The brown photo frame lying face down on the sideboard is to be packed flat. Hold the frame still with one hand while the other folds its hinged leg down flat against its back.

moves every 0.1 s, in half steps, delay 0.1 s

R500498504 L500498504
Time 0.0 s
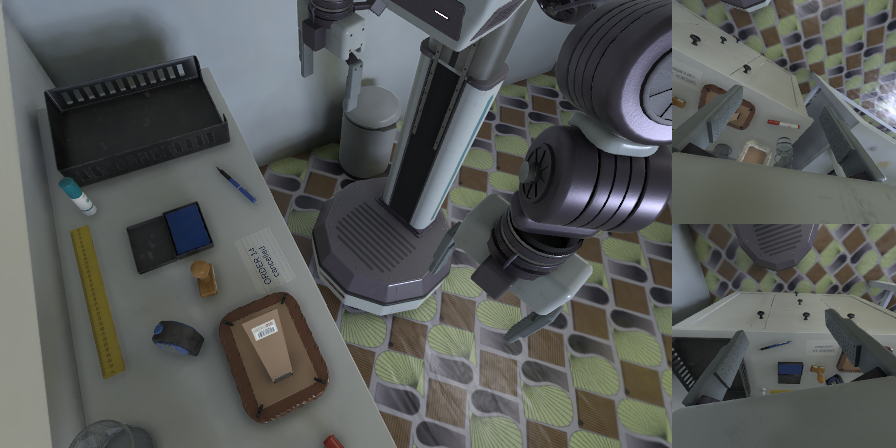C558 R505617395500600500567500426104e452529417 L549610295500600500567500426104e600511317

R500504504 L500502504
R500516504e498520500 L500514504e494518499
R500534504e498536500 L500532502e496536499
R500548502e498552500 L500548502e494550497
R500556502e498558496 L500554502e493554495
R500554502e498556496 L500552502e493552495
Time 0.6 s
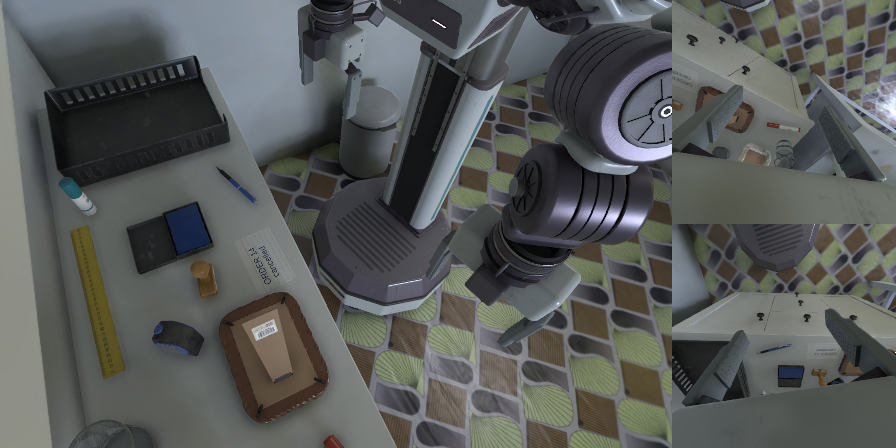C558 R505623395500600500567500426104e452535417 L549616295500600500567500426104e600517317

R500548504e498550500 L500548504e494548497
R500540504e498544502 L500540504e494544501
R500542504e498546502 L500542504e494546499
R500544502e498548500 L500542504e496548499
R500544502e498548500 L500544504e496548499
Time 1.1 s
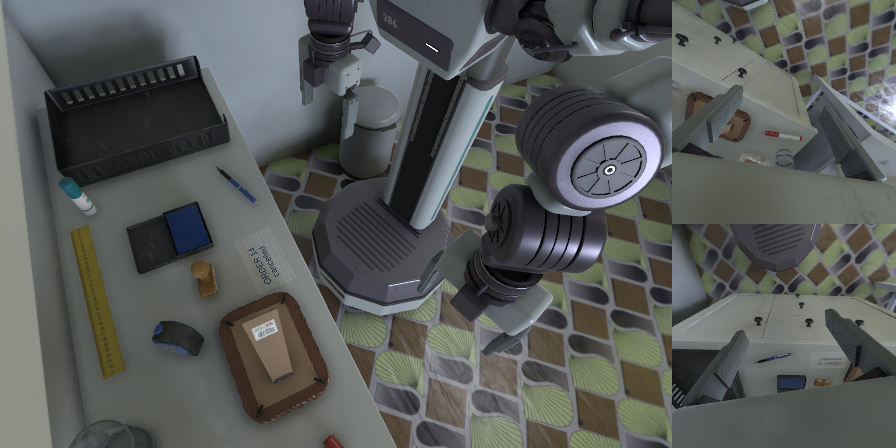C558 R505635395500600500567500426104e452547416 L549628295500600500567500426104e600528317

R500534502e500540504 L500534502e496542502
R500520504e501526506 L500520502e497530504
hold
hold
hold
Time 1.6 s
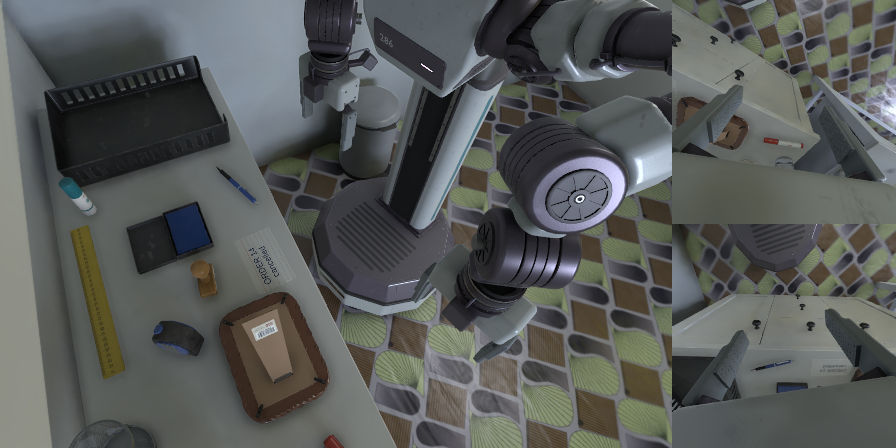C558 R504642395500600500567500426104e452554417 L549635295500600500567500426104e600536317

hold
hold
R499498488498500500460e502490502 L492500503498500502460
R494496468494500499460e507478505 L482502502499500504460
R486494433488500499460e513462506 L466508500497500510460
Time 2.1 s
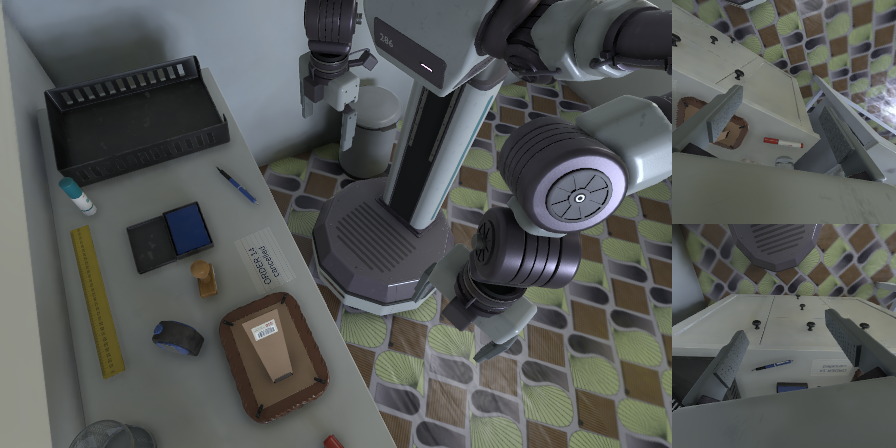C558 R504642394500600500567500426104e453554417 L548635294500600500567500426104e600536317

R480492406482500498460e512474502 L451512496498500514460
R476490386480500498460 L441518497496500517460
R475490382478500499460 L439518495496500517460
R475490382478500499460 L439518497496500517460
R476490386478500499460 L441516495496500517460
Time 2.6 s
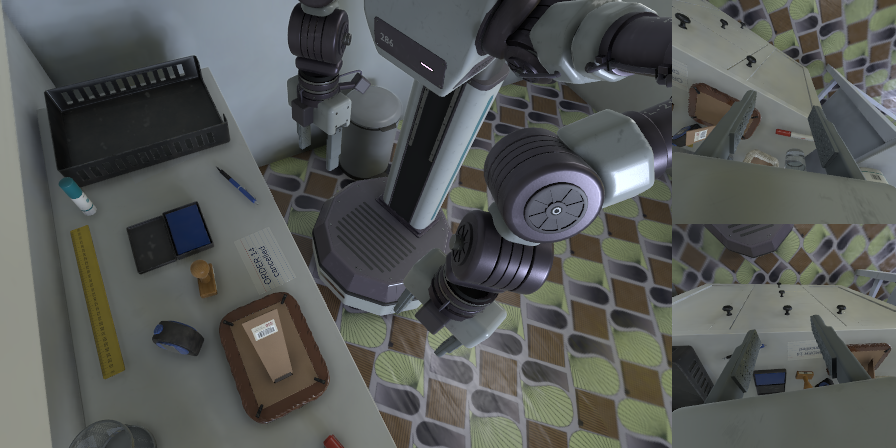C558 R500640372501599487567490426062e455550416 L537639293489599498566505425065e597539315

R476490384478500499460 L441518497496500517460
R476492386478500499460 L443520497496500517460
R477492382478500499465 L443522497496500517462
R477494382478500499500e522514469 L443522495494500519500
R477496382478500499500e538490467 L443522497494500519500
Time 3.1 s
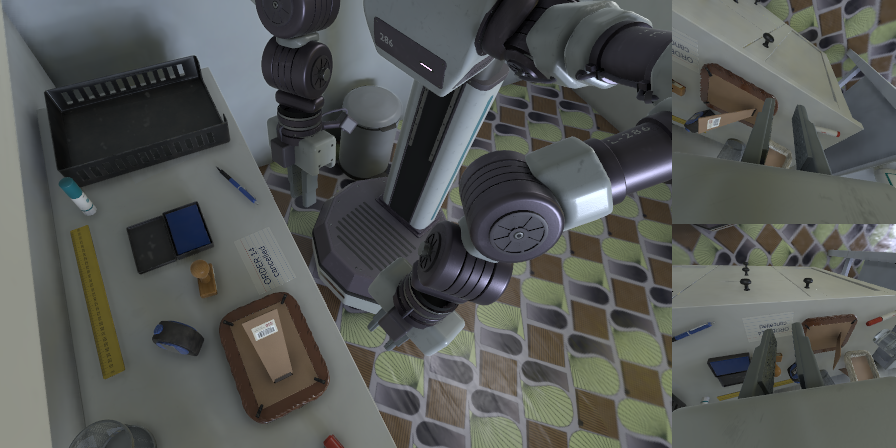C558 R494638344503596471567477429017e457554411 L523644292477597495565512425020e593544312

R476496384478500499500e550470468 L445524497496500519500
R476494384478500501500e560472462 L447526498496500517500
R476496386478500499500e557492459 L449530498496500517500
R478500384478500499500e553514455 L451532498496500517500
R476504386478500499500e548532452 L453534496496500517500
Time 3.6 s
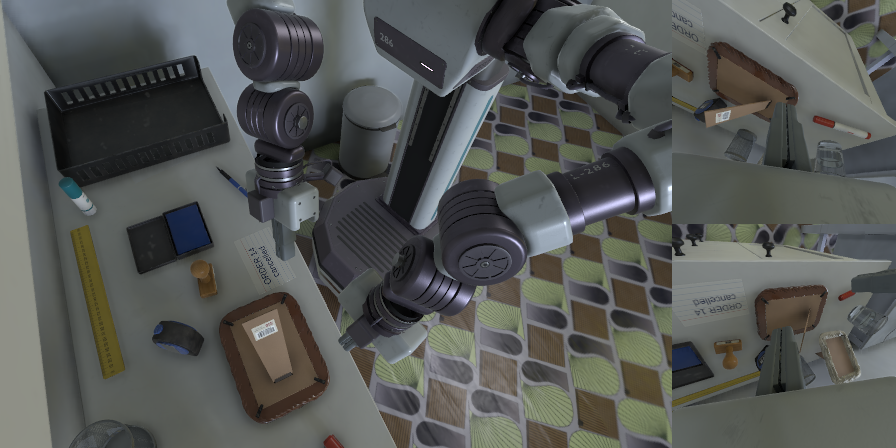C558 R489638315503590456566465434000e469550403 L510651290463593491563518425000e589551308

R481506396480500498500e544544452 L459532497496500517500
R483510411482500498500e537552457 L468530500496500515500
R490508437486500500500e528546466 L478520501497500510500
R495506462490500499500e517536478 L486512502499500506500
R498502484 L494504503
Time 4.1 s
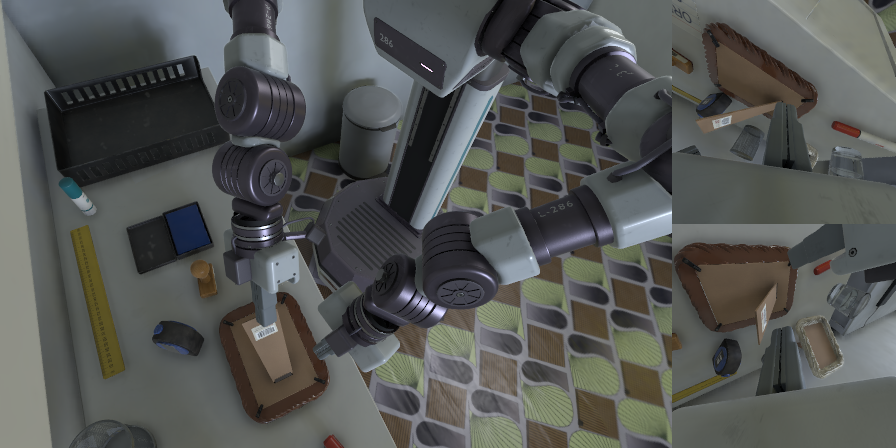C558 R484640291504582443566455440000e479558393 L500659289452587489561524424000e586559305

hold
hold
hold
L500498502
hold
hold
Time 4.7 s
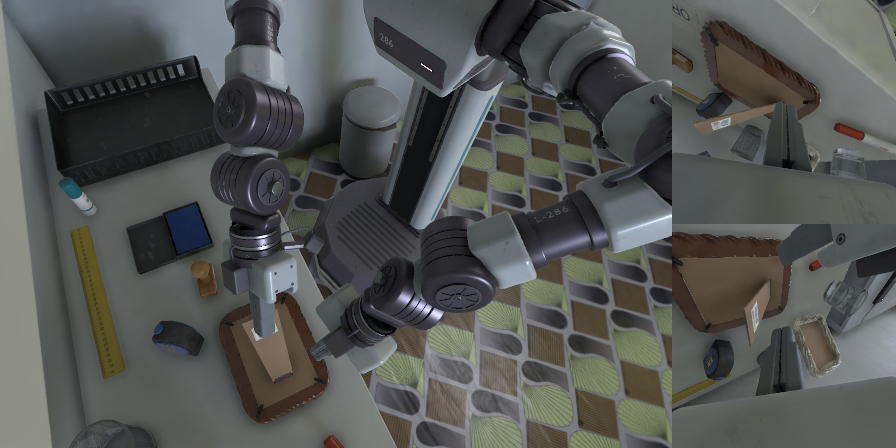C558 R484641289505581441566453441000e480560392 L500659289451587489560524424000e585560305

R501498508 L501496506
hold
hold
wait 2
R500500504 L490512503
R500502504 L484526504
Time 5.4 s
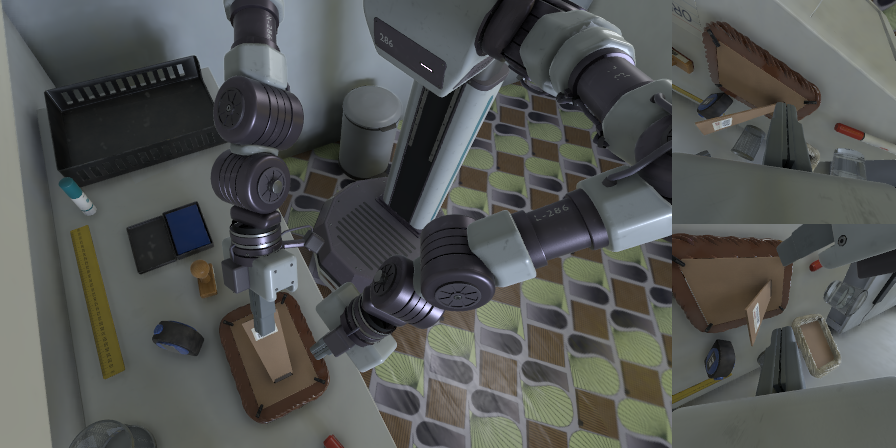C558 R484641289505581441566453441000e479560392 L500659289451587489560524424000e585560305

R501508506 L482540504498500500500
R501514508 L488540503e468520498
R501518510 L494536503e466512500
R501520510 L500528502e466500504
R499520508 L500522502e470500504
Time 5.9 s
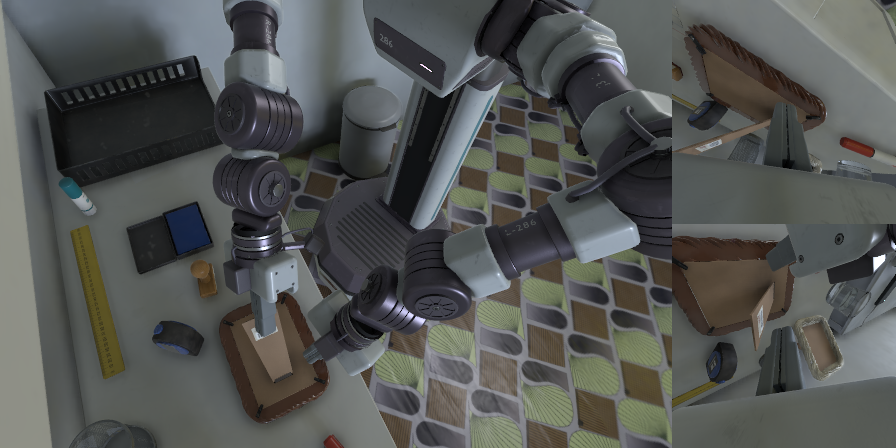C558 R484643290505581441566453441000e479561392 L497668289451587489560524424000e579563305

R499522510500500502500 L500516502e474502503
R494522517 L502514502e482504502
R489528524
R483534528
R484538530
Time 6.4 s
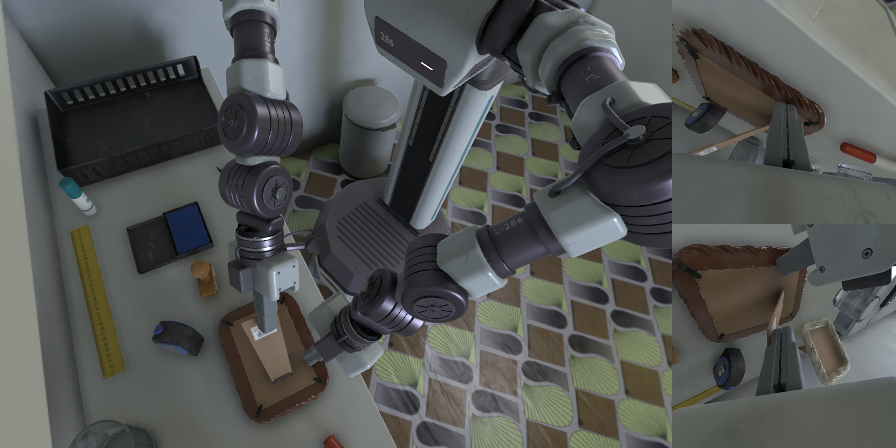C558 R483649293504581441566454441000e477563393 L496669289450586488560524424000e575562306

R488542530
R487544528
R487546524
R489548522
R492550519
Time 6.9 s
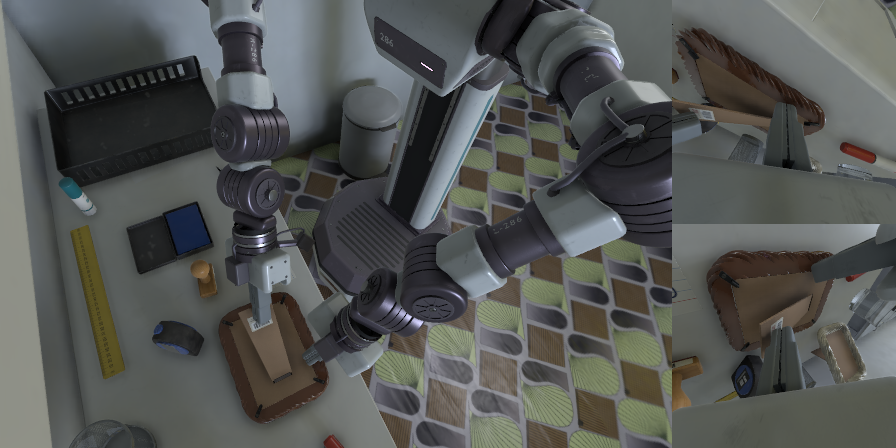C558 R480659299504581441566454441000e471567395 L496669289451586488560524424000e575562306

R496548513
R497538506
R498526502
hold
hold
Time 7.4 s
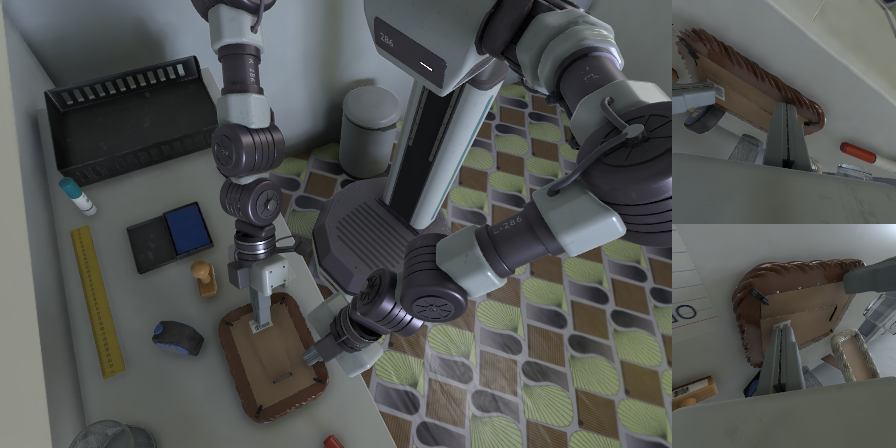C558 R478668302504581441566454441000e471572394 L496669289451586488560524424000e575562306

R498510502
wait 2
R499498504
R499484504502500500540 L502512504
R497458508500500500540 L502500504
R496434513500500500540e500442514 L504482503502500500540
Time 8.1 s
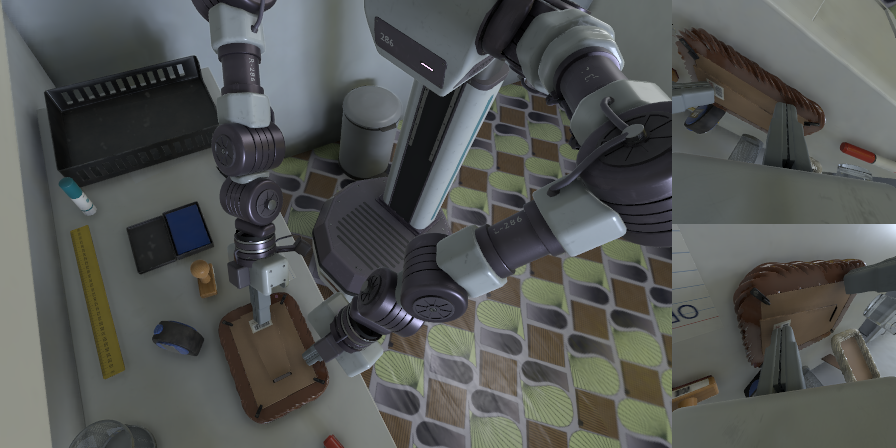C558 R478668302504581441566454441001e470571394 L496669289451586488560524424000e575562306

R495420521500500500540 L511448505500500500540
R497420529500500500540 L519414506500500500540
R496422535500500500540 L529398506500500500540
R491426539500500500540 L535402504500500500540
R489430540500500500540 L541406503500500500540
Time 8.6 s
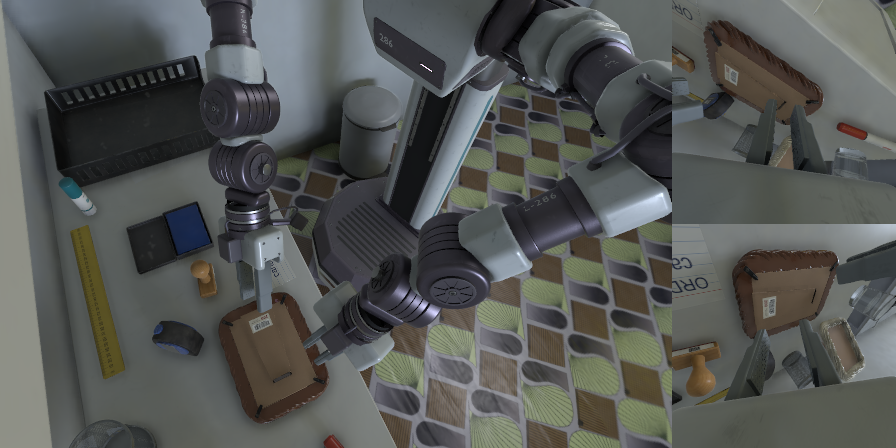C558 R477651307504581441566454441044e469555400 L500657290451586488560524424024e582553308

R489438540500500500540 L543414503500500500540
R492450533500500500540 L536432502500500500540
R497466525500500500533 L525456503500500498540
R500484514 L512480502500500498540
L502492502500500498535
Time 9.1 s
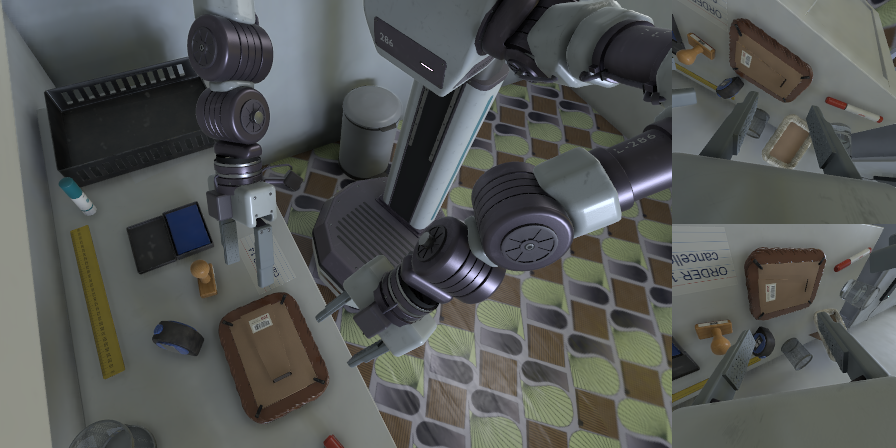C558 R475638315503581441566454441089e466543409 L508638290451586488560524424069e596543312

R498500502 L500500502500500500500
L500498502
hold
hold
hold
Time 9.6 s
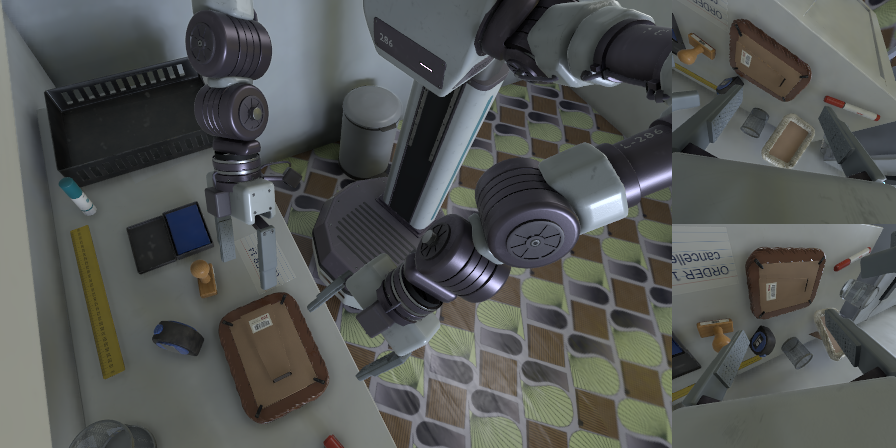C558 R475637315504581441566454441104e466543410 L509638290451586488560524424104e596543313

hold
hold
hold
hold
hold
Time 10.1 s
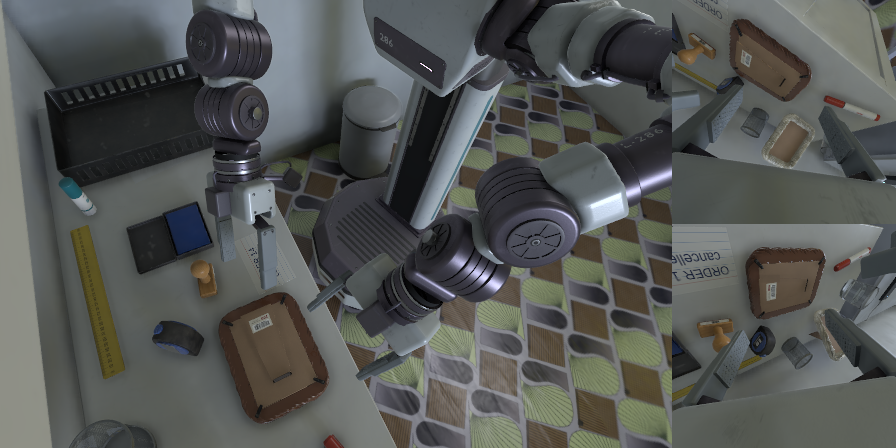C558 R475637315504581441566454441104e466543410 L509638290451586488560524424104e596543313

hold
hold
hold
hold
hold
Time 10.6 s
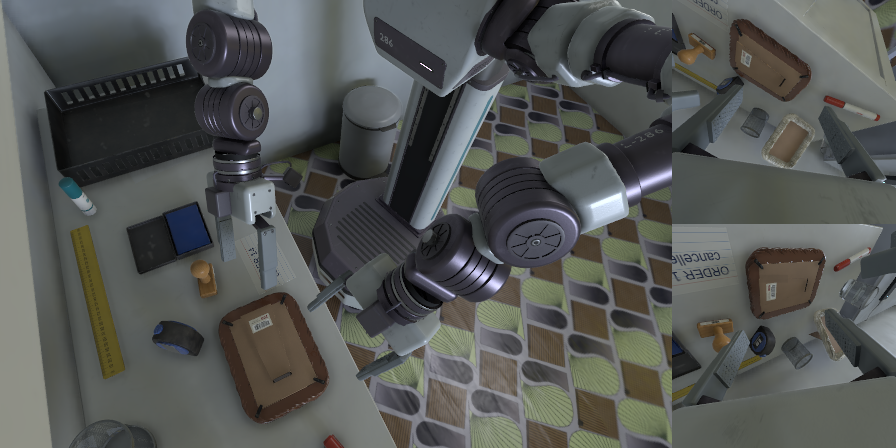C558 R475637315504581441566454441104e466543410 L509638290451586488560524424104e596543313

done
